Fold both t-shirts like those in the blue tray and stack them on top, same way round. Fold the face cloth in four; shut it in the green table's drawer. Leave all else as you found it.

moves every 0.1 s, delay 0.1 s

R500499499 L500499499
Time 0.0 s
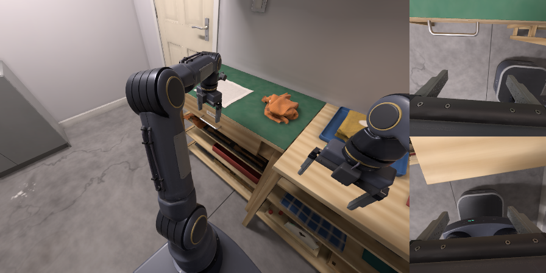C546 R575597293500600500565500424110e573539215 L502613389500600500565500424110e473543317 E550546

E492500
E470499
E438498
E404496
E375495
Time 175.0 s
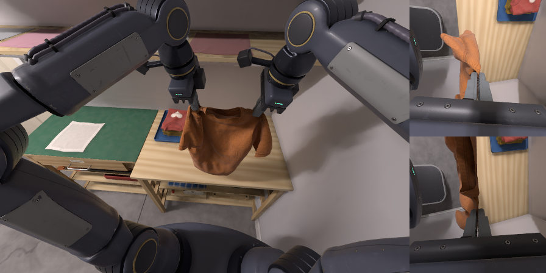C549 R534574333490596527515474596003e575536249 L491574340518596523515475596002e426538274 E509549

E464513
E442521
E437523
E454517
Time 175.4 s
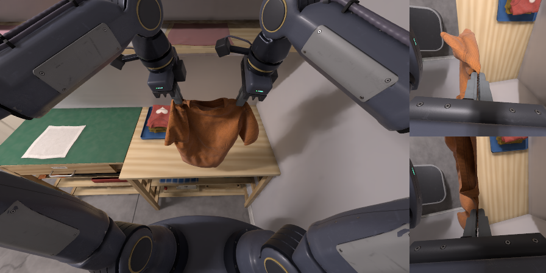C552 R518573338486596526501474597003e571535260 L475573338514596525501475597002e420537263 E500552

hold
hold
hold
hold
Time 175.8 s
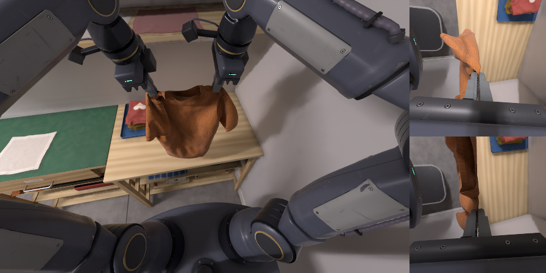C555 R505572340483596524489474596003e566534270 L462572335511596526489475596002e417536254 E493554

hold
hold
hold
hold
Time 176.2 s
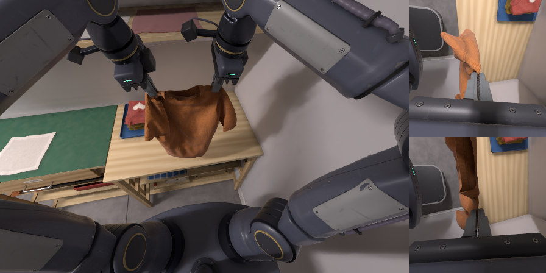C555 R505572340483596524489474596003e566534270 L462572335511596526489475596002e417536254 E493554

hold
hold
hold
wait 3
R503500493 L503499493
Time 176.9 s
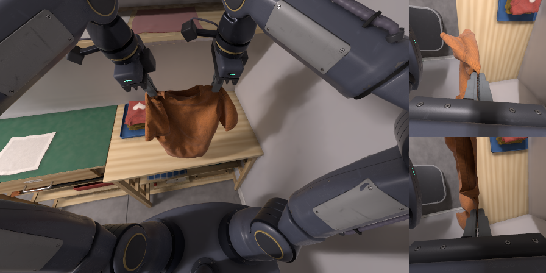C555 R505572340483596524489474596003e566534270 L462572335511596526489475596002e417536254 E493554

R507500486499499500500 L506500485499499500500
R511501477498498500500 L510500475499498500500
R514502471498498499500 L513502469498498500500
R516504469497498499500 L516503467498498500500
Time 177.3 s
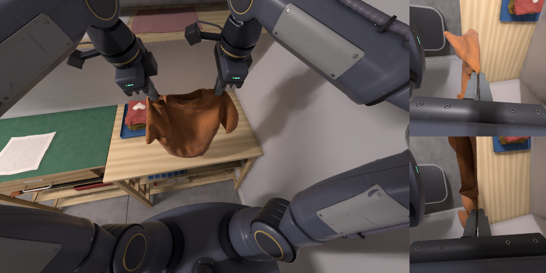C555 R507572335483596522487475596003e569535266 L464572330511596526488476596002e417536251 E493554

R516506472497498499500 L516505468497497500500
R514510482497498499500 L513508477
R510512492 L511510487498498500500
R508516497498499500500 L508514495498499499500
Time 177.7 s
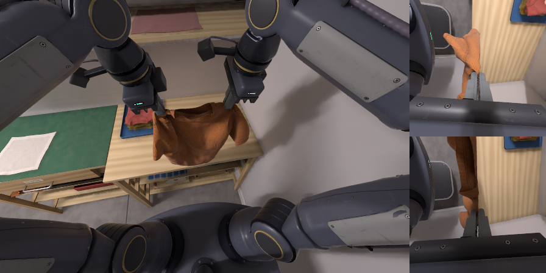C555 R513575325483597519484479596003e575536259 L470575318510597523485478596002e416535245 E493554

R508520498498499500500 L508519497498500499500
R508525498498500500500 L507524497498500500500
R508529498 L507528497498499500500
R507533498499500499500 L507533498
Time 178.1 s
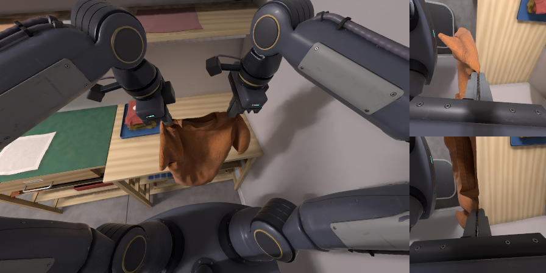C555 R516584324483597516484481597003e577537256 L473582317510597521484481597002e417535246 E493554

R506537498498499499500 L507537498499499500500
R505541499 L506542498499500500500
R505544499 L505545498499500499500
R505549498499500500500 L504551498498500499500
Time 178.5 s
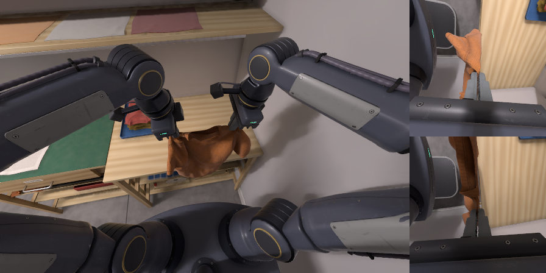C555 R519599324483598514483484597003e577537255 L476598316510598519483483597002e417535248 E493554

R503550498 L503552498
R502547499499500500500 L501549499499499500500
R502543499499500499500 L501544498
R501532499 L501533498
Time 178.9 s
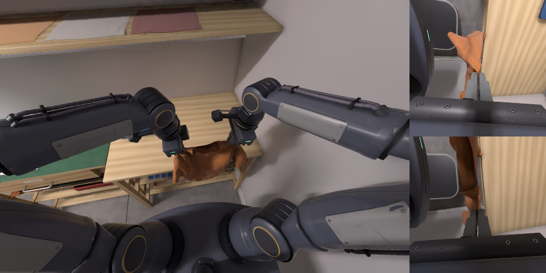C555 R520619324483598512483485597003e575536258 L478619316511598517482485597002e418536255 E493554

R500523498 L500525498499500500500
R500511498500499500500 L500512499
hold
hold
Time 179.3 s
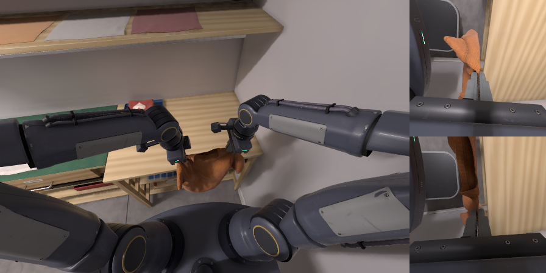C555 R521630323484598511482486597003e573535262 L478630316511598516482486597002e418536261 E493554

hold
hold
hold
hold
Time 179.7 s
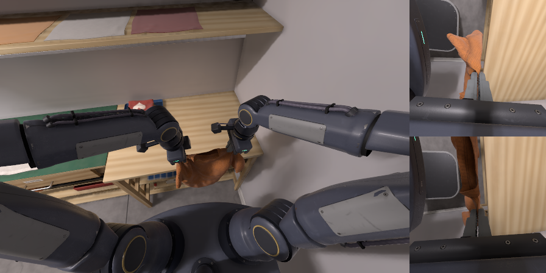C555 R521630324484598511482486597003e573535263 L478630316511598516482486597002e418536261 E493554

R500500499 L500500499
R500504499e500504500 L500504499e498505501
R500511499e500511500 L499511499e498512500
R500518499e500519500 L499518498e498519499
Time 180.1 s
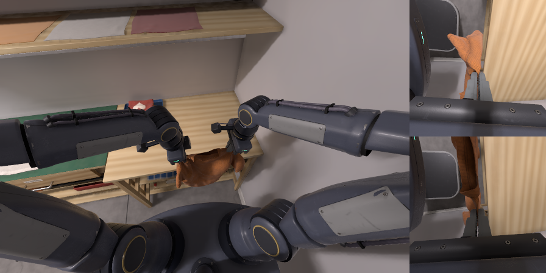C555 R521630324484598511482486597003e573535263 L478630316511598516482486597002e418537262 E493554

R500523499e499522501 L500523498e499522500
R500527499e498522503 L500527499e500523503
R500525499e499522502 L500526499e500522503
R501523499e500522500 L500523499e500522500
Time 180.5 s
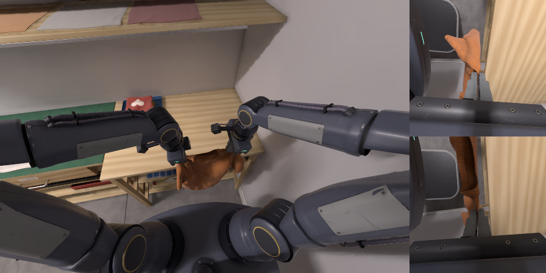C555 R520631324484598511482486597003e572535263 L478631316511598516482486597002e418537262 E493554

R500520499e501522499 L500520499e500522498
R500521498e500522500 L500521499e500522499
R500522499e500522500 L500522499e499523500
R500522499e500522500 L500522499e499522500
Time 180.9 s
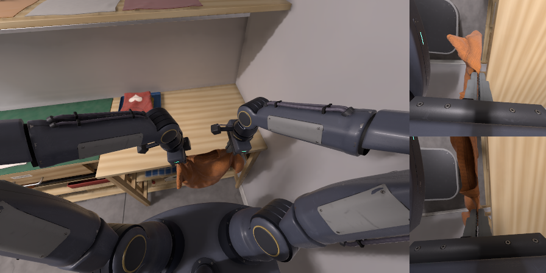C555 R521631324484598511482486597003e572535264 L478631316511598516482486597002e418537262 E493554

R500522499e500522500 L500521499e500522499
R500522499e500522500 L500521499e500522499
R500520499e501522499 L500520499e499522499
R500518499e501523498 L500519499e499522498
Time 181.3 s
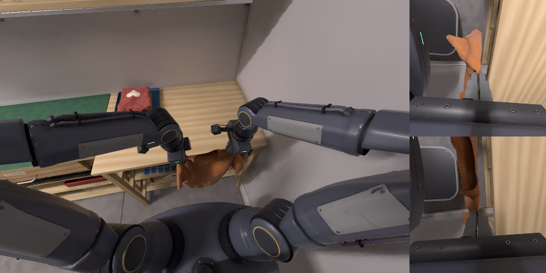C555 R520632324484598511482486597003e572535264 L478631316511598516482486597002e418537263 E493554

R500513499e502521496 L500514499e499520495
R500507499e502513497 L499507499e499512496
hold
hold
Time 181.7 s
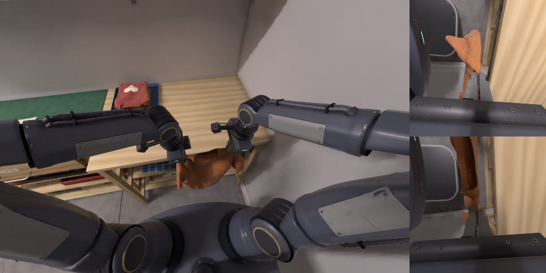C555 R520629324484598511482486597003e573535262 L478629316511598516482486597002e418537261 E493554

hold
hold
hold
hold
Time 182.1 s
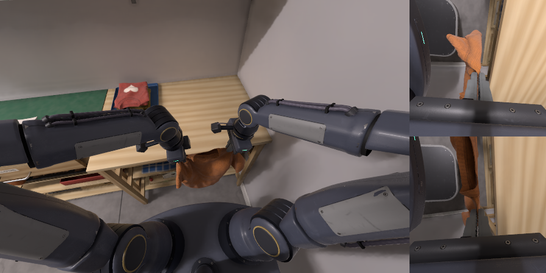C555 R520630324484598511482486597003e573535263 L478629316511598516482486597002e418537261 E493554

hold
hold
hold
hold
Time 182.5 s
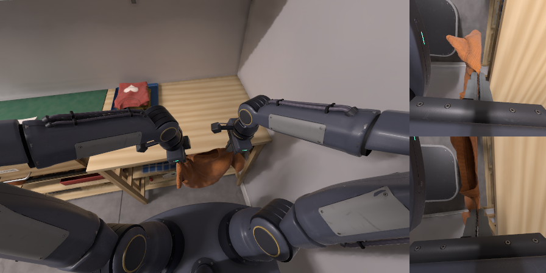C555 R520630324484598511482486597003e573535263 L478630316511598516482486597002e418537261 E493554

hold
hold
hold
hold
R500500502 L500500502
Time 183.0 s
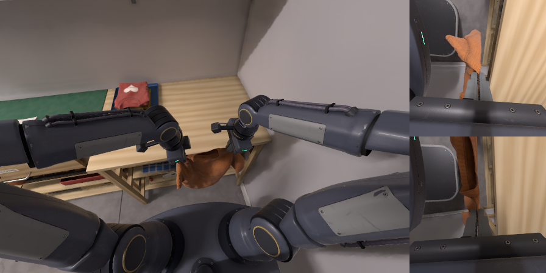C555 R520630324484598511482486597003e573535263 L478630316511598516482486597002e418537261 E493554

R500500506 L500500507501500500500
R499500512501501500500 L499500512
R499500516 L498500515501500500500
R499501520502500500500 L498500520502500500500
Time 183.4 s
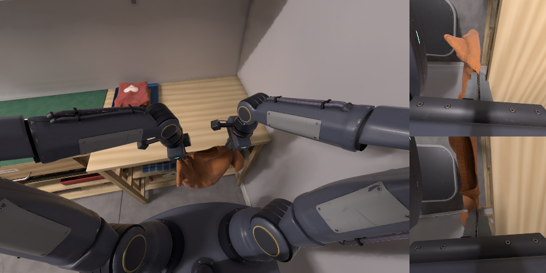C555 R520630327484598512483485597003e571535265 L478630320511598517482486597002e418537263 E493554

R499501523 L498501524
R498501527502500501500 L498502527502500501500
R498502529502500501500 L497502529502500501500
R498502529503500500500 L497502529503500500500
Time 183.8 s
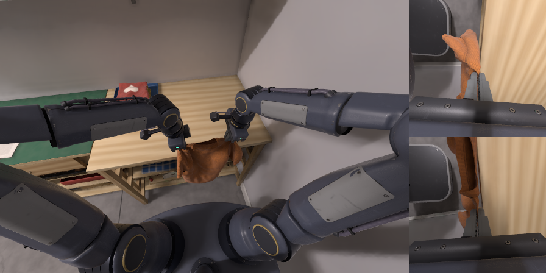C555 R520631338483598514482483597003e568535271 L477631330510598519483483597002e419539270 E493554

R498502529 L497502529
R497502529502500500500 L497502528502500500500
R497502529502501501500 L496503529502500501500
R497502529503501501500 L496503529503500501500e500509520
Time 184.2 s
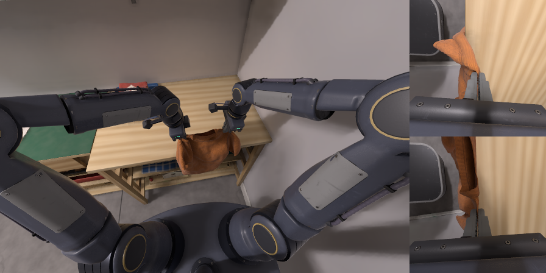C555 R518632350483597516482481597003e564536280 L476632342511597521483481597002e420541277 E493554

R497503529 L497503528
R496503529502500500500 L496503529
R496504529 L496504529501499500500
R496504529502500500500 L496503529502500500500
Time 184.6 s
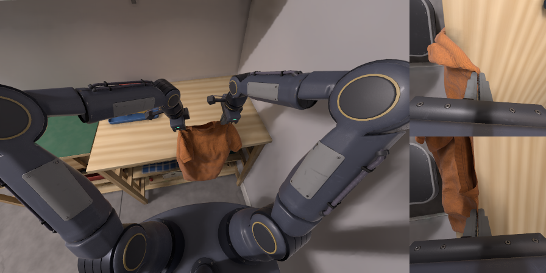C555 R517633362482597519483478596003e560538289 L474634355510597523483479596002e421545286 E493554

R496504529 L496503528
R497504529 L496504529502500500500
R497505529501500500500 L496505529
R497505528502500500500 L496505529502500501500
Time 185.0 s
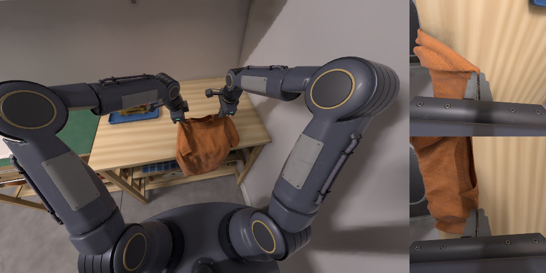C555 R516636374482596520483477596003e556542298 L473635367510596525483477596002e422550293 E493554

R497505528 L496505528
R497505527502500500500 L497505526e502516518
R496505525 L496505525502499500500
R497504521 L496504521
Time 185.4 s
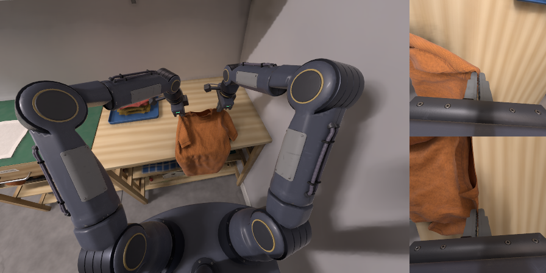C555 R514638386482596521483476596003e553548307 L471638378509596526483476596002e424555300 E493554

R498503517501500501500 L498503517
R499502513 L499502513
R499501509501500500500 L499502509
hold
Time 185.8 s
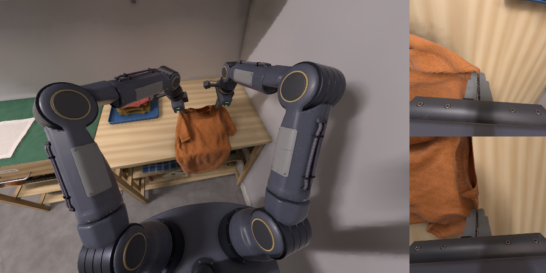C555 R513640393481596522483475595003e551552312 L470639385509596527482475595002e425559305 E493554

L499499501
R500499499 L499498499501500500500
hold
hold
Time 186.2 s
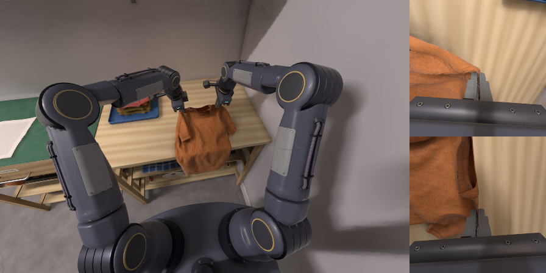C555 R513640394482596522483474595003e551553313 L470640386509596528482474595002e425560306 E493554

hold
hold
hold
hold
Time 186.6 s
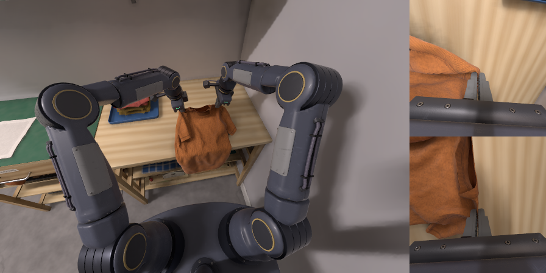C555 R513640394482596522483475595003e551553313 L470640386509596528482474595002e425560306 E493554

hold
hold
hold
B503500500
B513501501
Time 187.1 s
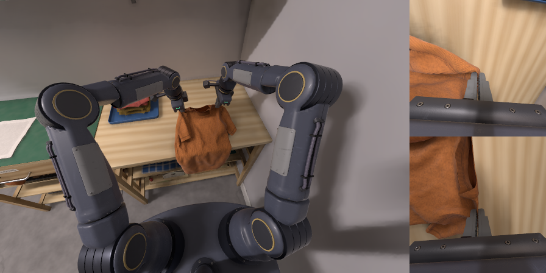C555 R513640394482596522483475595003e551553313 L470640386509596528482474595002e425560306 E493554

B528501503
L499501502 B542502504
B552503505
B558504505
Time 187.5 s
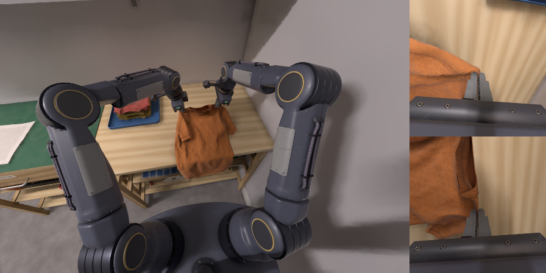C555 R513640394482596522483475595003e551553311 L470640386509596528482474595002e426560304 E493554

R500498498 B561504505
B558503505
B551503505
B542502504
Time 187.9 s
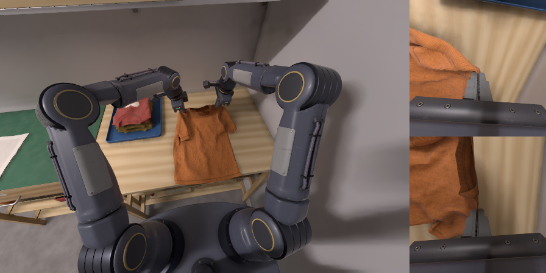C555 R513640394482596522483475595003e551553310 L470640386509596528482474595002e426560303 E493554

B527502502
B513501501
hold
hold
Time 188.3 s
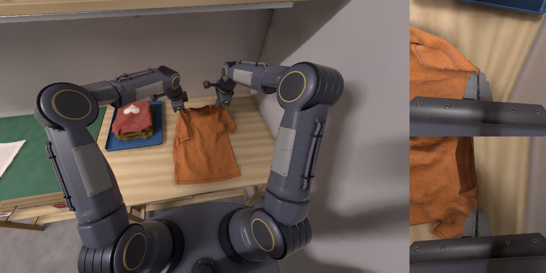C555 R513640393482596522483475595003e551552312 L470640385509596528482474595002e425560304 E493554

hold
hold
hold
hold
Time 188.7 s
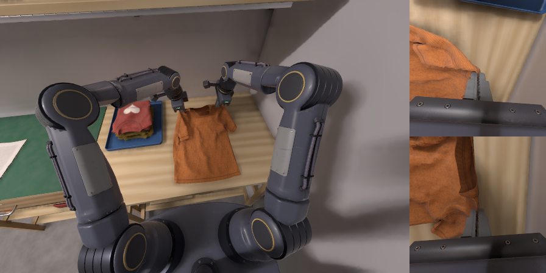C555 R513640394482596522483475595003e551553313 L470640386509596528482474595002e425560305 E493554

hold
R501502501 L501502502499500500500
R502506504499500500500 L502506505
R504512508497501500500 L504512508498500500500
R506515510497501499500 L505515510497501500500
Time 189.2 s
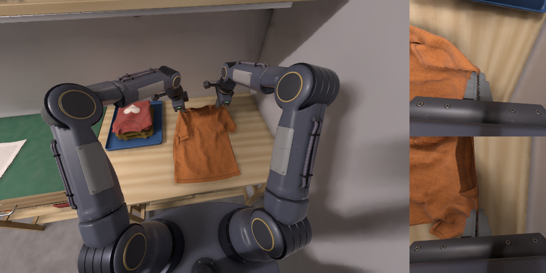C555 R514642395482596521483476596003e551554314 L471641388509596527483475595002e426562307 E493554

R506516511497501499500 L506516512497501499500
R506516511497500499500 L506516512497501499500
R506515510497500499500 L506516512497501500500
R506515510497501499500 L505516512497501500500
